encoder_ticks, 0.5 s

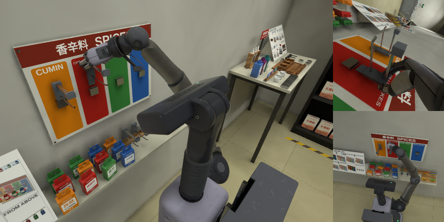R joints 128 26 115 69 -84 -75 -55, 523 -7 1250, 86 0 -52, 0 100 0, 23, tips 13 20 104, 20 55 106, 6 55 105, -9 36 47. Torso joints 584. Base. Camera -95 290 1522, 53 -61 -58, -73 -68 4
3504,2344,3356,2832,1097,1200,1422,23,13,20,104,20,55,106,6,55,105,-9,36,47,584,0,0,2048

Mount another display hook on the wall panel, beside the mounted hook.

3502,2336,3348,2817,1108,1184,1418,8,15,41,98,18,44,102,5,45,101,-9,36,47,584,0,0,2048
